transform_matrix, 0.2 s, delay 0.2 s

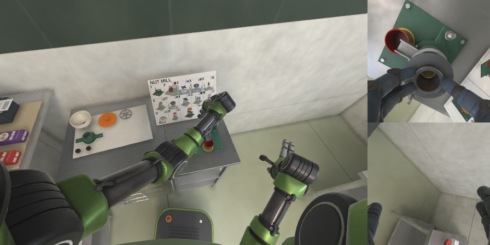R 388 -392 246, 69 -38 -62, 55 -30 78, 126, tips 0 -75 146, 12 74 147, -12 74 147. L 614 -95 158, -2 0 -100, 75 66 -2, 33, tips 0 26 145, 12 -25 147, -12 -24 146. Base. Camera 104 3 918, 54 4 -84, 7 -100 0
right matrix: 0.481 0.546 0.686 0.388 0.877 -0.299 -0.377 -0.392 -0.001 0.782 -0.623 0.246; gripper: 0.126; thumb: 0.000 -0.075 0.146; index: 0.012 0.074 0.147; middle: -0.012 0.074 0.147
left matrix: -0.659 0.752 -0.019 0.614 0.752 0.659 -0.003 -0.095 0.010 -0.016 -1.000 0.158; gripper: 0.033; thumb: 0.000 0.026 0.145; index: 0.012 -0.025 0.147; middle: -0.012 -0.024 0.146
base: 0.000 0.000 0.000

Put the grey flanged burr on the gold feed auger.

left matrix: -0.659 0.752 -0.017 0.615 0.752 0.659 -0.003 -0.096 0.009 -0.015 -1.000 0.138; gripper: 0.018; thumb: 0.000 0.011 0.140; index: 0.012 -0.011 0.142; middle: -0.012 -0.012 0.143
